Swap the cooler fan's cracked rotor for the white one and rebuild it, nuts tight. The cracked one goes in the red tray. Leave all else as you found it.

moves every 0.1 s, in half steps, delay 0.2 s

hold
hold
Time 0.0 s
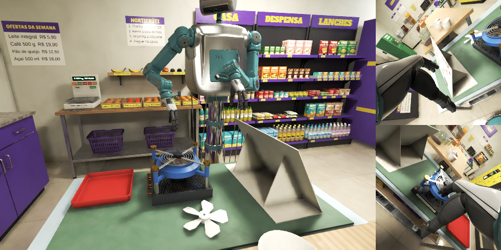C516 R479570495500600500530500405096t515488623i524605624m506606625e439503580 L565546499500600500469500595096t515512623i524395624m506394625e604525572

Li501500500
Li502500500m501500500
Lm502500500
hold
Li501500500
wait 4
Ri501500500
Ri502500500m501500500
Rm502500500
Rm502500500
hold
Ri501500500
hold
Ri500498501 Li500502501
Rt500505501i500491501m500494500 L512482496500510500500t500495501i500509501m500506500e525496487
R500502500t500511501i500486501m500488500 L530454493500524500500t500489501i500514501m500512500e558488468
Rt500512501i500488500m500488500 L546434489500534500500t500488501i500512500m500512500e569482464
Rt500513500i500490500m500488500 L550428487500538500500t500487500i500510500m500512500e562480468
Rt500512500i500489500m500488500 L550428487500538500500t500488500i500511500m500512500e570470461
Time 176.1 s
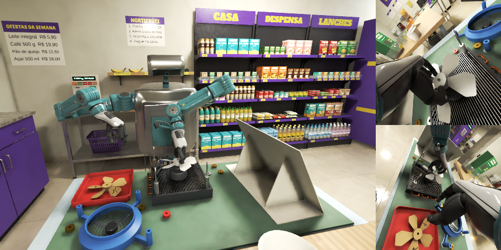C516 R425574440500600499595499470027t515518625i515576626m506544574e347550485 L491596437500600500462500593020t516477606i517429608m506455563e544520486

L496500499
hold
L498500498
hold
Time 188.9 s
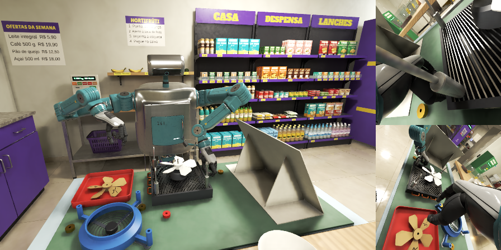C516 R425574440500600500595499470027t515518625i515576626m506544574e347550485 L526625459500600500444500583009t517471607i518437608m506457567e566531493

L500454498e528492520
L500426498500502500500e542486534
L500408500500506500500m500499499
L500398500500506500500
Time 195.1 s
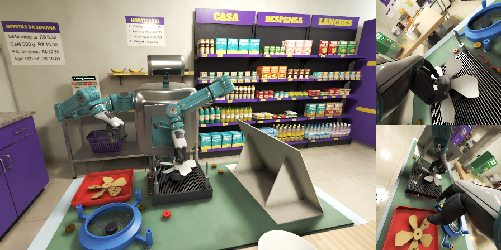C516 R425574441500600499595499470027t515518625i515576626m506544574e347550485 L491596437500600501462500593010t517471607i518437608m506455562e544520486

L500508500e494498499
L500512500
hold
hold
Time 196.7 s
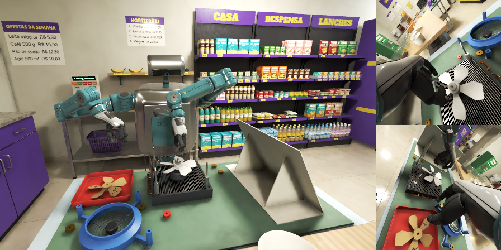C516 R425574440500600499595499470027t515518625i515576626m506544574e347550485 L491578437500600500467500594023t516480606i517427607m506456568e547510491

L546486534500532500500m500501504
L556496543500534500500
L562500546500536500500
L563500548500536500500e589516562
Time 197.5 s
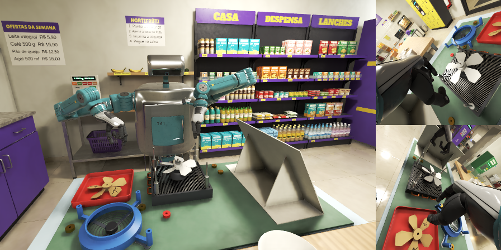C516 R425574441501600499595499470027t515518625i515576626m506544574e347550485 L513573454500600500517500598023t516480606i516427608m506457574e581514514

L564500546502534500500e560540584
L564500546502536498500
L561500548500536498500
L561502548500536500500
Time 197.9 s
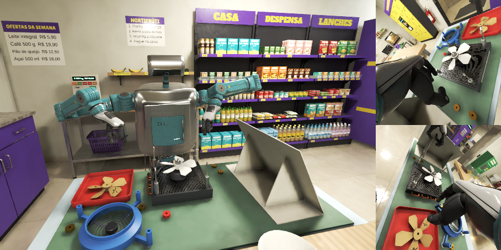C516 R425574440501600499595499470027t515518625i515576626m506544574e347550485 L526573465500600500543501590023t516480606i516427608m506457574e594523532

L560502546500534500500
L551500538500530498500
L539500529502524498500
L523500515502514498500
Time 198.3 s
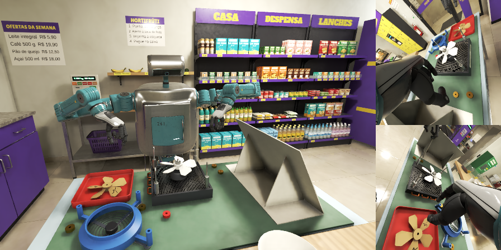C516 R425574441500600499595499470027t515518625i515576626m506544574e347550485 L538573474499600499563501577023t516480606i516427608m506457574e600533548

hold
hold
hold
Lt500500501i500499502m500500501
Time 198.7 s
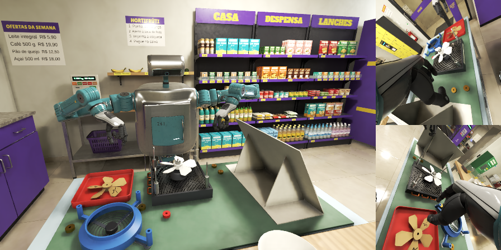C516 R425574440500600499595499470027t515518625i515576626m506544574e347550485 L541573476500600500568500573023t516480606i516427608m506457574e600535551

Lt501505509i500492510m499499512
Lt502515516i501480516m499490532
Lt500526515i505474513m499462546
Lt499525508i505478505m501441536
Li504493500m501456516
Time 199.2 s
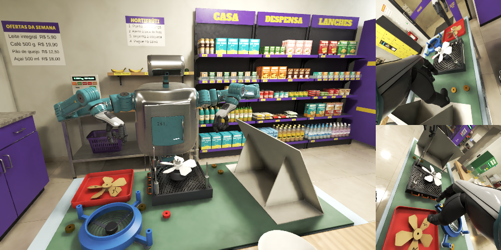C516 R425574440500600499595499470027t515518625i515576626m506544574e347550485 L541574476500600500568500573044t518490620i517410623m505452599e600535551

Lt498507499i504497500m501472502
hold
hold
Rt500499500i500502500m500500501
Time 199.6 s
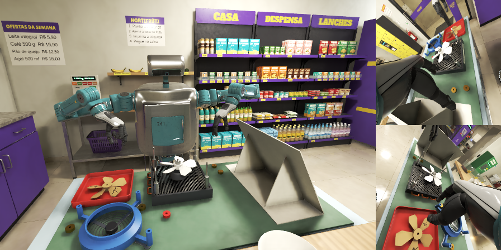C516 R425574440500600499595499470027t515518625i515576626m506544574e347550485 L541573476500600500568500573096t516511623i523396625m506397626e600535551

Rt500493501i501509501m499500512
Rt500482501i504519501m498513534
Rt500475499i505523499m499544546
Rt500478497i506519497m501557535
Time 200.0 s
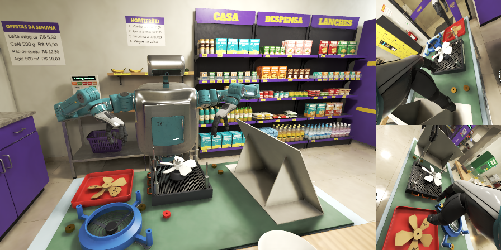C516 R425574440500600499595499470035t515513625i516583627m506543583e347550485 L541573476500600500568500573096t515512623i524394624m506394626e600535551

Ri505510497m502540514
Ri503504499m501524502
hold
hold
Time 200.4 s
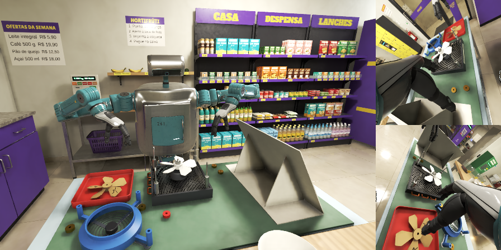C516 R425574440500600499595499470096t515489623i523605624m506598626e347550485 L541573476500600500568500573096t515512623i524394624m506394626e600535551

R503500497t500502501i500497501m500501499
R523500478500502500500t500512501i500491501m500494499
R546500459t500517502i500488501m500489500
R566502443500504500500i501488500m500488500
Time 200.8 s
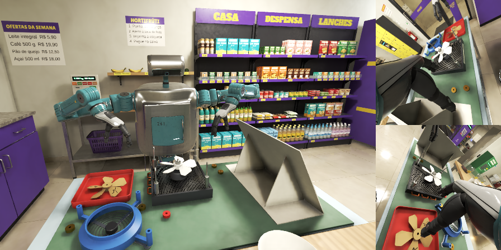C516 R425574440500600499595499470096t515489623i523604625m506605625e348551482 L541573476500600500568500573096t515512623i524394624m506394626e600535551

R574500434t500511500i501489500m500488500
R576500431500504500500t500510500i500489500m500488500
R577500429498506500500t500510500i500489500m500488500e580494442
R579500429498506502500t500509500i500490500m500488500
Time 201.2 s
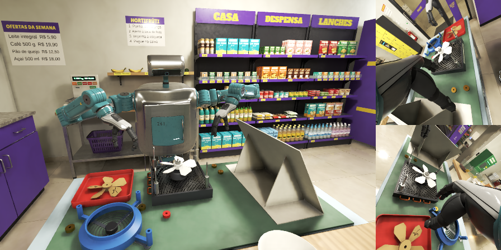C516 R439574427500600500595500468066t515507625i524587626m506590625e364553468 L541573476500600500568500573096t515512623i524394624m506394626e600535551

R579498429498506502500t500501500i500499500m500499500
R579500429498504500500t500506499i500497499m500497499
R577500429498504500500t500502500i500498500m500496500
R576502431498506500500t500500499i500499500m500499500
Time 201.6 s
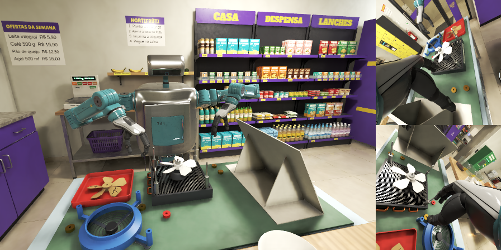C516 R456574412500600501593501464049t515515625i524578626m506580625e383551458 L541573476500600500568500573096t515512623i524394624m506394626e600534551

R576506431496506499500t500505499i500496500m500497500
R574522434496506499500t500501500i500499500m501499500
R564540438498506500500t500504500i500498500m500498500
R547568455498506500500t500498500i500501500
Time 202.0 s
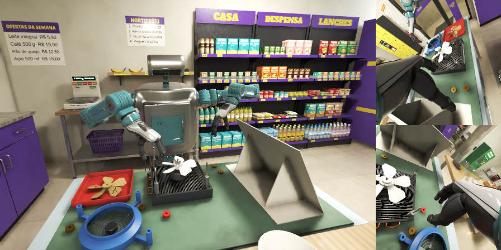C516 R473575398500600501592500461041t515519624i524575625m506576625e405548453 L541573476500600500568500573096t515512623i524394624m506394626e600534551

R529588471498506500500t500498500
R514600485498506500500
R504602493
R500598498498504500500e495546505
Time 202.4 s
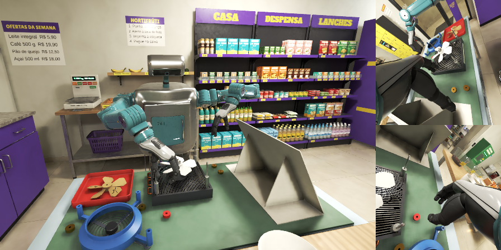C516 R482590390500600501590500457041t515519624i524575625m506575625e418553454 L541573476500600500568500573096t515512623i524394624m506394626e600535551

R500590500498504500500
R498570500498504500500
R500548500
R500524500
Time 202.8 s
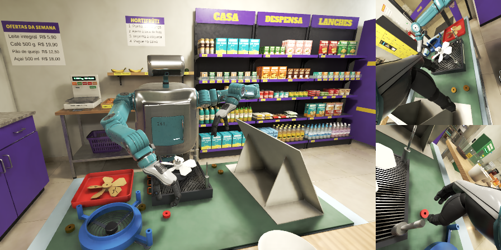C516 R482610389500600500589500454042t515518624i524575625m506575625e418562456 L541574476500600500568500573096t515512623i524394624m506394626e600535551

hold
R500502500
hold
hold
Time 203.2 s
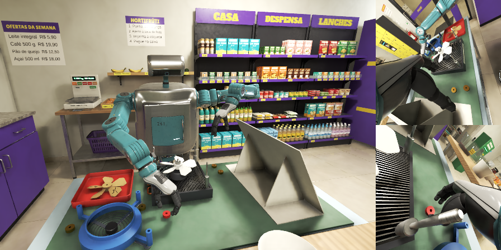C516 R482615389500600500589500454042t515518624i524575625m506575625e418564456 L541573476500600500568500573096t515512623i524394624m506394626e600535551

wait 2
R500512500t500501500i500498500m500499500
R500524500t500504500i500495500m500496500
R500528498i500495500m500496500
R500524498t500504500i500495500m500496500
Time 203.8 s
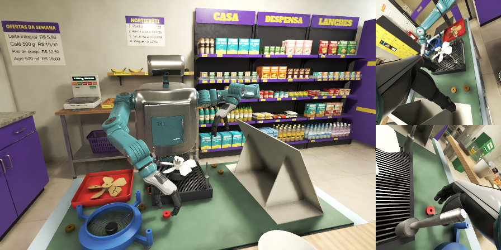C516 R482617389500600500589500454040t515519624i524574625m506575625e419565457 L541573476500600500568500573096t515512623i524394624m506394626e600535551

R500516500t500503500i500495500m500496500
Rt500503500i500495500m500496500
Rt500503500i500495500m501496500
Rt500504500i500495500m501496500
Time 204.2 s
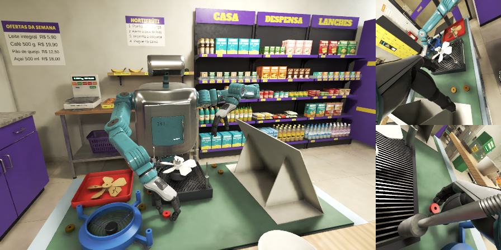C516 R482621389500600500589500454030t515523624i524567625m506569625e421566457 L541574476500600500568500573096t515512623i524394624m506394626e600535551

Rt500504500i500495500m500496500
Rt500499500i500499500m500495500
Rm500495500
Rt500505499i499496499m500499499
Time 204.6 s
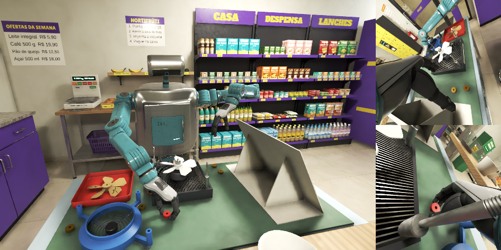C516 R482621389500600500589500454023t515525624i524563626m507564625e421566457 L541573476500600500568500573096t515512623i524394624m506394626e600535551

Rt501514497i499493498m499498498
hold
Rm500496498
Rt501513497i498492498m500495498
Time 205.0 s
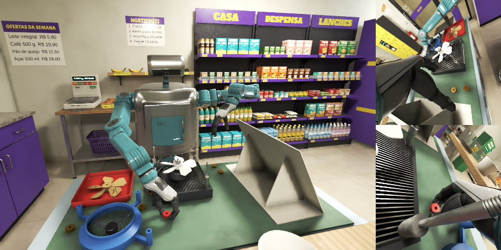C516 R482621389500600500589500454021t515526624i524562626m506563625e421566457 L541573476500600500568500573096t515512623i524394624m506394626e600535551

Rt501515496m500494498
Ri498491497
hold
Rt502516496i499490497m500494498
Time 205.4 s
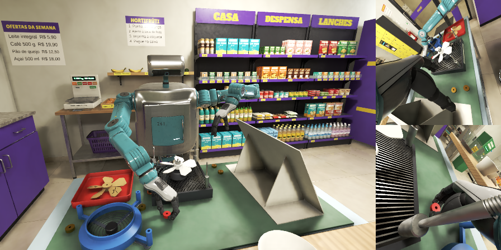C516 R482621389500600500589500454020t515527624i524562626m506563625e421566457 L541573476500600500568500573096t515512623i524394624m506394626e600535551

R500484500
R500456500500496500500m500493498
R500428500500490500500t502517496
R500410502502482500500t502517495m500493497
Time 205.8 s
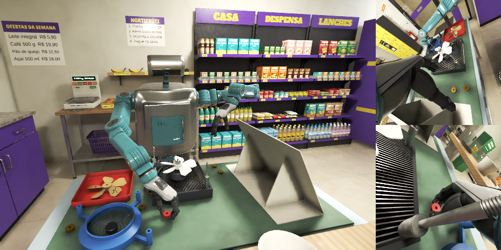C516 R482619389500600499589500454020t515527624i525562626m506563625e419564457 L541574476500600500568500573096t515512623i524394624m506394626e600535551

R499402506502478500500t502518495
R497400512500478500500t502519494i497489496m499492496
R496400518500476500500t502520494m499491496
R499402524502474500500
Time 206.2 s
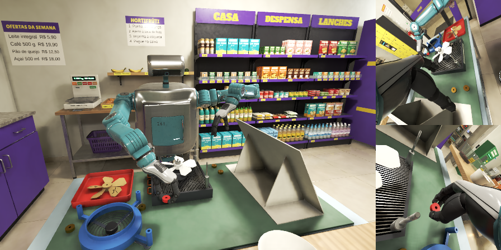C516 R482599390500600500594500466020t515527624i525562626m507563625e420554455 L541574476500600500568500573096t515512623i524394624m506394626e600535551

R507416532502474500500m500492497e506450499
R514438538500474500500
R516460548500476500500
R515480563502478500500
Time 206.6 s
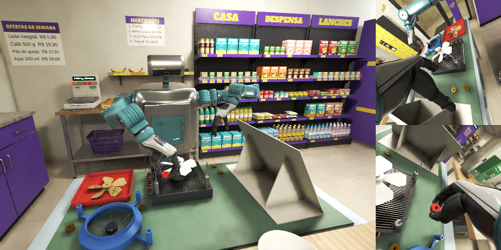C516 R483580395500600500599500485020t515527624i524562626m506563625e420545454 L541573476500600500568500573096t515512623i524394624m506394626e600534551

R514492579502480500500
R515498593502478500500
R517500600502476500500e461524500
R519500600502476500500e469518502
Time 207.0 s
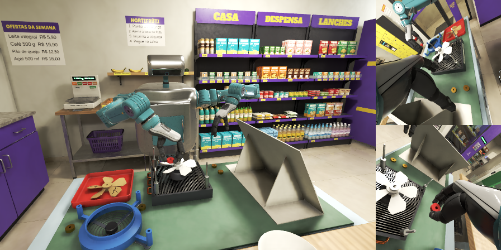C516 R486576410500600500600500501020t515527624i524561625m506563625e412550454 L541574476500600500568500573096t515512623i524394624m506394626e600535551

R519504594502478500500
R515510581502480498500
R510524557502484498500
R505542532502486500500
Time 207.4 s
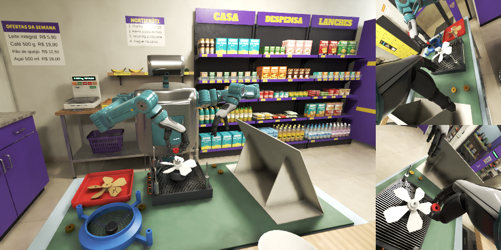C516 R489576431500600499598501518020t515527624i524561625m506563625e407554454 L541573476500600500568500573096t515512623i524394624m506394626e600535551

R503550515502488500500t501517495i499490497m500493498
R503542505502490500500t501514496i499492497m500495498
R502526500
R500512500500498500500
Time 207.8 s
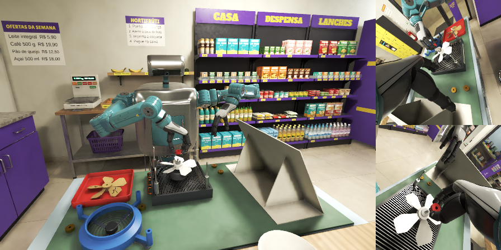C516 R490585437500600500596500528020t515527624i524561625m506563625e407560455 L541574476500600500568500573096t515512623i524394624m506394626e600535551

Rm500494498
hold
hold
hold
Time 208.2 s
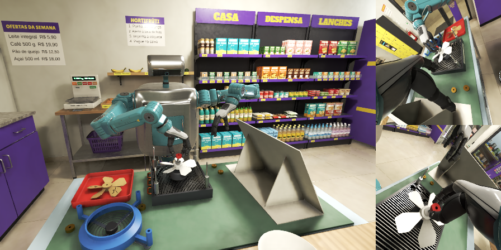C516 R490587437500600500596500529020t515527624i524561625m506563625e407561455 L541573476500600500568500573096t515512623i524394624m506394626e600535551

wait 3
R498500502
R495502503
R495504503
R498508502
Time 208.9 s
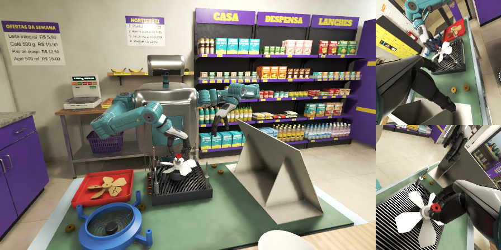C516 R490587437500600500596500529020t515527624i524561625m506563625e406561455 L541573476500600500568500573096t515512623i524394624m506394626e600535551

R500512502
R500512500
R500512500
R500510500
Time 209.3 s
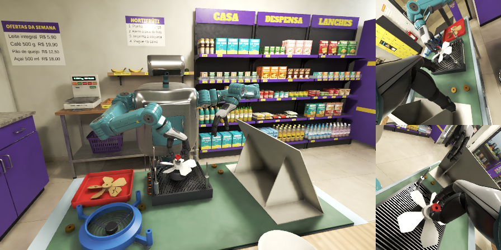C516 R490589438500600500596500529020t515527624i524561625m506563625e406562455 L541574476500600500568500573096t515512623i524394624m506394626e600535551

hold
R500500500t503517495m500493497
Rt503518495i498491497
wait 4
Rt502514496i499493498m499494498
R500500500500502500500
R502500500500514500500
R502500500500526500500
